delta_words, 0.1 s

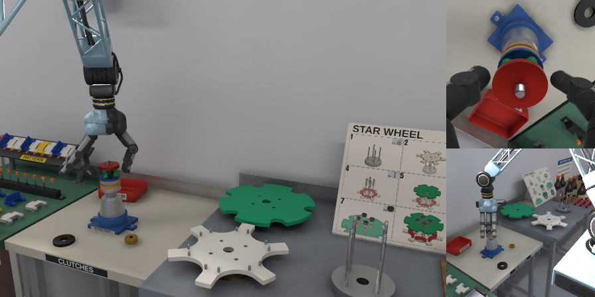R -325 413 1146, 0 100 -1, -95 0 -31, 69, tips 0 -47 176, 30 121 160, 0 45 178, -30 120 161. Base. Camera 595, 0 29 96, 100 -1 0

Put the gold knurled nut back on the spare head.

R right 3 up 37 near 5 tipaway 0 close 9t500507500i500503498m500494500r500505495 B500500500
